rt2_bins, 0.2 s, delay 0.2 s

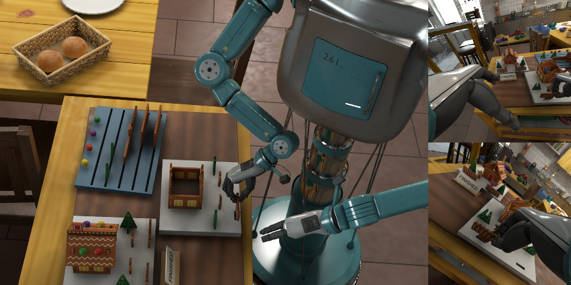R 365 -143 83, 13 5 -99, 50 -87 3, 2, tips 15 38 124, 21 54 125, 4 55 125. L 499 45 242, -30 -40 -87, -79 61 -1, 96, tips 15 12 123, 21 -106 124, 4 -106 125. Base. Camera 1497 279 1624, -61 -28 -74, -49 87 8

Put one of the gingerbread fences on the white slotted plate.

0 129 128 123 132 127 127 255 128 128 128 128 128 128 128 128 128 128 128 128 128 128 128 0 128 128 128 128 128 128 128 128 128 128 128 128
